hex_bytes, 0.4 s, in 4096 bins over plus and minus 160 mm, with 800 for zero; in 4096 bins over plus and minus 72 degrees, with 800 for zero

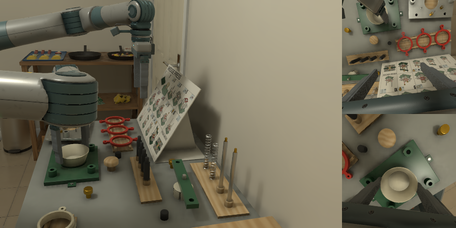R -305 478 883, 0 100 1, -51 1 -86, 101. L -96 287 1014, 0 100 0, -25 0 97, 128. Base. Camera 1326, 1 35 94, 100 -4 0

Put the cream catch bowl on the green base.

8018037F18007FC7FF1C6800800800800800800000800800800
